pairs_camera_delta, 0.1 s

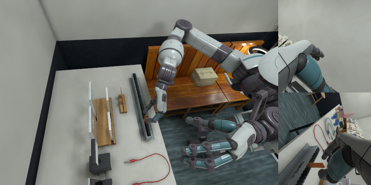R 50 126 819, -63 59 50, 27 78 -57, 32, tips 22 31 153, 30 84 155, 6 84 155. L 143 119 411, -93 -2 38, 35 -40 85, 119, tips 21 14 152, 30 -130 154, 6 -130 154. Base. Camera 848, 8 -60 -80

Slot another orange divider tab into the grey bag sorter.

R: position x=-6 y=-25 z=-22 rotation rx=-0.4 ry=+2.9 rz=+3.8 thumb thumb_x=+0 thumb_y=+0 thumb_z=+0 index index_x=+0 index_y=+0 index_z=+0 middle middle_x=+0 middle_y=+0 middle_z=+0 | L: position x=+0 y=+0 z=+0 | base forward=+0 left=+0 turn_left=+0.0
